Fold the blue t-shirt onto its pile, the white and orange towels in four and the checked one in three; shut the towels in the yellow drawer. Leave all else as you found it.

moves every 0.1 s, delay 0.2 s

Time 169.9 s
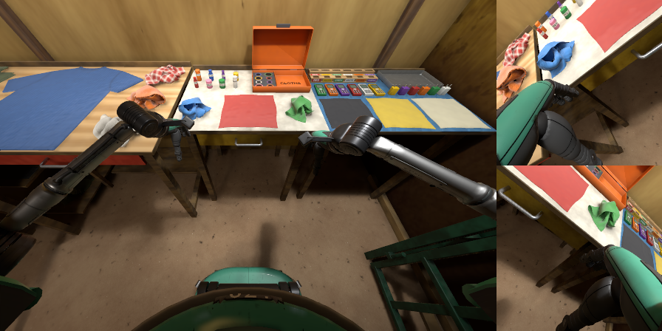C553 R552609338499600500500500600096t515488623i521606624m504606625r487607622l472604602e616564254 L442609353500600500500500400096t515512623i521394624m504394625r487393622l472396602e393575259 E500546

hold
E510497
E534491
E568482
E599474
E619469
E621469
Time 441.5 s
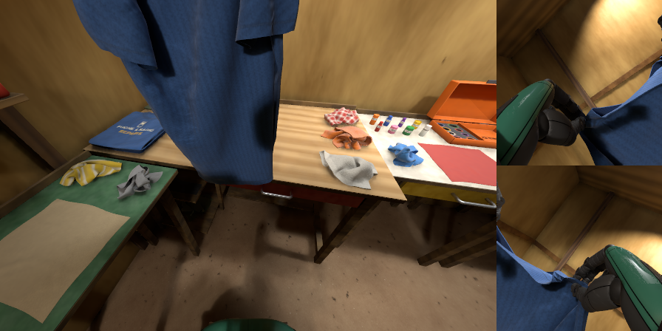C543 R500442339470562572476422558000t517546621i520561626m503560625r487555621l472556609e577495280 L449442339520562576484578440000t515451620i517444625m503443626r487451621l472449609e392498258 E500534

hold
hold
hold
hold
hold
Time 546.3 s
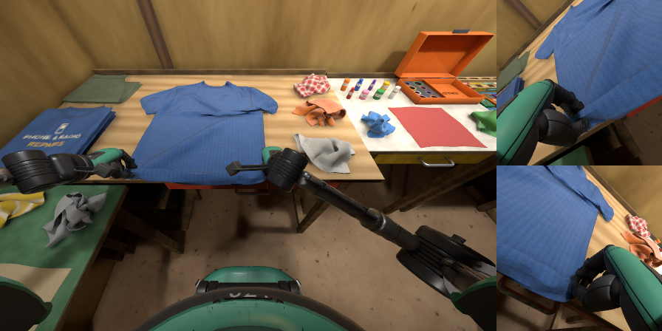C554 R514610322500600508500492600000t517547621i520559626m504556625r487552622l472553610e589590259 L407610322500600508500508400002t518456622i522439626m505440626r487448622l472446609e373521228 E500546

L500500500
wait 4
R500500498t502523488 L500500498
R500500497t501517492i500482493m500493497r500501500l500502500 L500500497t500478489i498519492m500510495r500499500l500498500
R500500496t499502499i501491497m500499499r500505500l500505500 L500499497t498494497i498510496m499505497r500495500l500495500
R500500496t498490503i501498499m500502500r500507500 L500499496t497507502i499503499m499501499r500493500l500494500
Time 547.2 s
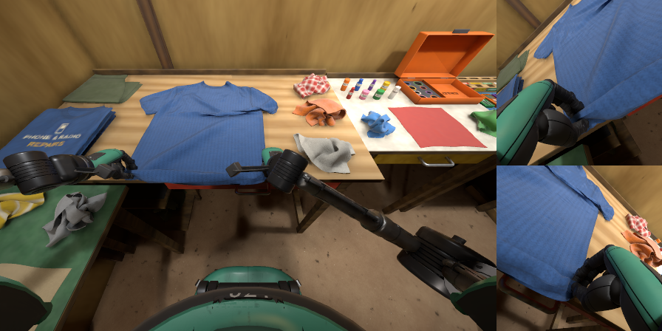C554 R514610322500600508500492600000t517547621i520559626m504556625r487552622l472553610e589590259 L407610322500600508500508400002t518456622i522439626m505440626r487448622l472447609e372521228 E500546

R500500497t497483503i500503499m500507500r500510500l500507500 L500500496t497513502i499498499m500497499r501492499l500492500
R500500497t498485504i500501500m500504501r500505500 L500500497t497510502i500499500m500499500r500496500l500495500
R500500496t499487501i500507500m500507500r500507500l500507500 L500499497t498512501i500493500m500493500r500493500l500492500
R500500496t500496500i500503500m500502500r500503500 L500499496t500503500i500498500m500498500r500497500l500497500
R500499496t500494500i500507500m500507500r500508500l500508500 L500500496t500506500i500493500m500493500r500492500l500492500
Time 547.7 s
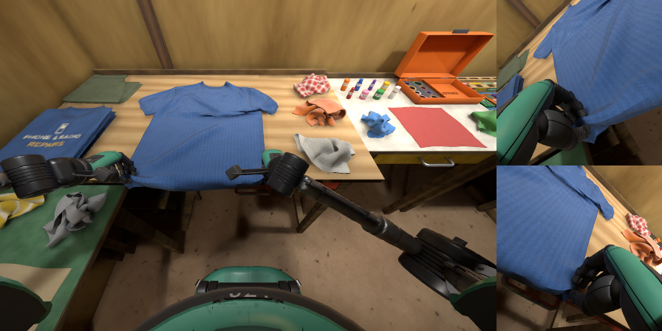C554 R514610320500600509500491600012t515534624i521560625m504561625r487561622l472561610e589590258 L407610320500600508500508400013t515467624i521439625m504439625r488440621l472438609e373519228 E500546

R500499497t500499500i500502500m500502500r500502500l500504500 L500500497t501500500i500499500m500499500r500498500l500498500
R500500497t500494500i500507500m500507500r500507500l500508500 L500499497t500506500i500493500m500494500r500493500l500493500
R500500497t500499500i500502500m500502500r500502500l500503500 L500499497t500501500i500499500m500499500r500499500l500498500
R500500497t500493500i500507500m500507500r500507500l500507500 L500500497t500507500i500493500m500493500r500493500l500493500
R500500497i500505500m500505500r500505500l500505500 L500500496i500495500m500494500l500494500
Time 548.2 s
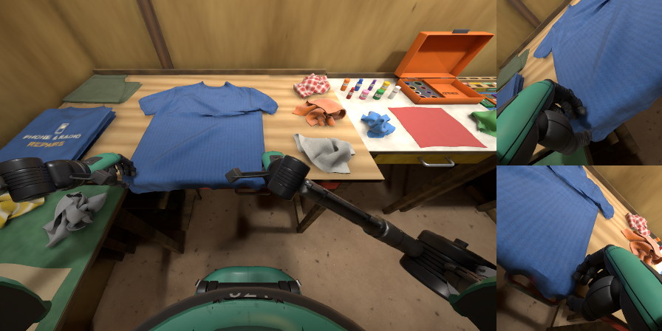C554 R514610318500600508500492600025t515527624i521567625m504567625r487567622l472569610e590591257 L407610318500600508500508400025t515473625i521433625m504433625r487433622l472431609e373518227 E500546

Rm500505500 Lt500505500r500495500l500495500
R500499499
hold
hold
hold
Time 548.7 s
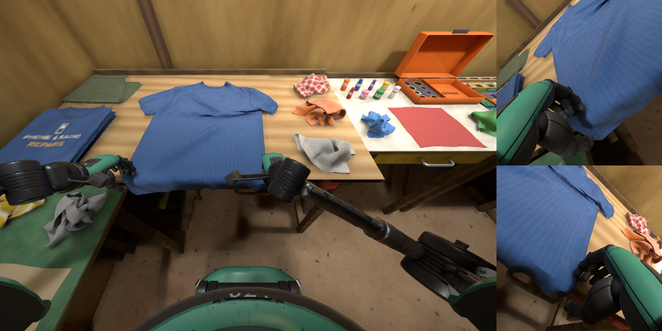C554 R514610317500600508500492600039t515520624i521574625m504574625r487575622l472576610e590591257 L407610317500600508500508400039t515480625i521426625m504426625r487425622l472423609e373517226 E500546

R500497500 L500497500
R500494500 L500494501
R500489501 L501490501
R501485503501500500500e499495508 L501486502501500500500
R503482505 L502483503
R504481507501500500500 L504481503501500500500
